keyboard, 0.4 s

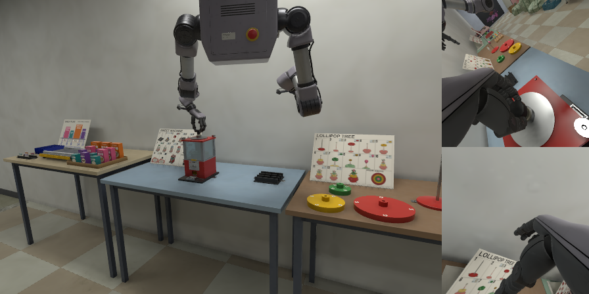R 495 90 1547, 39 92 0, 73 -31 61, 96, tips 15 -12 123, 26 105 124, 5 106 125, -16 106 122, -40 102 103. L -153 217 1672, 0 100 1, -83 -1 56, 28, tips 16 -25 124, 22 -68 126, 5 -68 125, -12 -43 56, -28 -40 51. Base. Camera 524, -1 20 98, 100 4 0

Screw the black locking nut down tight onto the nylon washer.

L> s1 e14 x15
